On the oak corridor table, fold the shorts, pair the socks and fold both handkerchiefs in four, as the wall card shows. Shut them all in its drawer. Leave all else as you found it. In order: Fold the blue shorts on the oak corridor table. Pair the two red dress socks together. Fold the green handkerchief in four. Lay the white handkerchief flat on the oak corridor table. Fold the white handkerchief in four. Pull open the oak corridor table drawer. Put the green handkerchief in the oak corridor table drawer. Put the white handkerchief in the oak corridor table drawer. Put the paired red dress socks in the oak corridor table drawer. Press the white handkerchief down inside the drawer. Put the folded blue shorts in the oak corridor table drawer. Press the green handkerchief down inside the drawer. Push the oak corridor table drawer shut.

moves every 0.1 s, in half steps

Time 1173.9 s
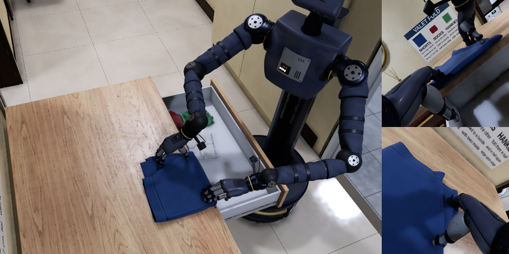C548 R503807480504600501404504471096t516492624i522606624m504606625r487607622l472605602e521762568 L546814443447584490583554515096t515512623i521401626m504394625r487393621l472397603e669774462

R509504526e490500523 L508512524498500511500
R509502526 L507512522498500511500
R510502523t499500500m499498501 L507512520497500510500
R510504520 L506510518496500508500
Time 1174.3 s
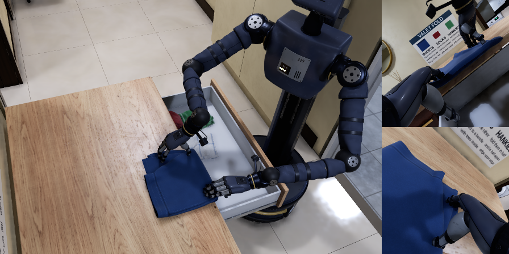C548 R505807485504600501404504471096t515492623i522606624m504606625r487607622l472605602e519762572 L547815448440579489578561515096t515512623i521400626m504394625r487393621l472397603e672781468

R508504514 L505510514498500507500
R506504511 L504508509
L502506503500500500500
L500506500i501506501
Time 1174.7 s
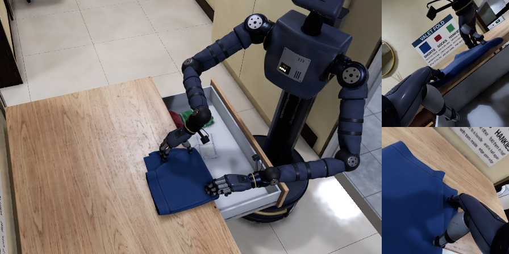C548 R506807487504600501404504471096t515493623i522606624m504607625r487607622l472605602e519763574 L548816450436576488575565514096t515512623i521400626m504394625r487393621l472397603e674784471

hold
hold
hold
Li501507502
hold
Rm499497500 Li500508502
Rt500499500
Rm500497501
hold
hold
Li501506501
hold
Rt501500500
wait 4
Rm500498500 Li500507502
